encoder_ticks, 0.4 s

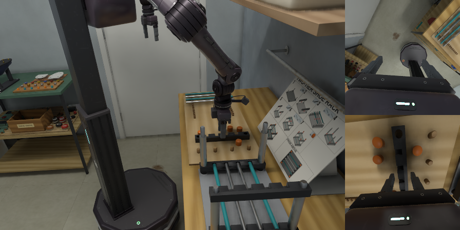R joints -1 65 -43 83 -44 -19 118, 288 -436 48, 0 1 -100, -56 -83 0, 44. L joints 105 61 -118 125 -74 -2 152, 371 243 333, 0 0 -100, 0 -100 0, 110. Torso joints 946. Base. Camera -328 -1053 634, 46 74 -49, 82 -56 -8
2033,2793,1560,2995,1553,1827,3394,44,3245,2743,702,3471,1211,2020,3776,110,946,0,0,2048

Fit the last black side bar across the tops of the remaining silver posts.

2046,2749,1547,2933,1572,1828,3354,44,3245,2743,702,3471,1211,2020,3776,110,946,0,0,2048
